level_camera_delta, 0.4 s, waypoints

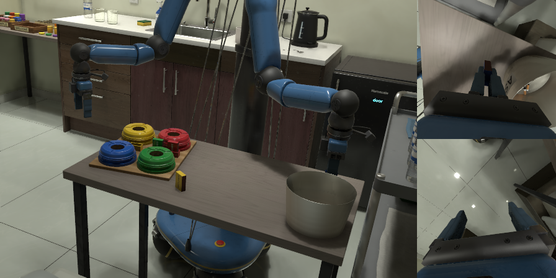R -451 586 1617, 0 100 0, 55 0 -83, 94. L 403 572 1155, 0 100 0, -25 0 -97, 14. Base. Camera 653, 3 38 92, 100 -7 0

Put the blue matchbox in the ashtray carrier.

R500500500 L417461519500499501498 B500500500
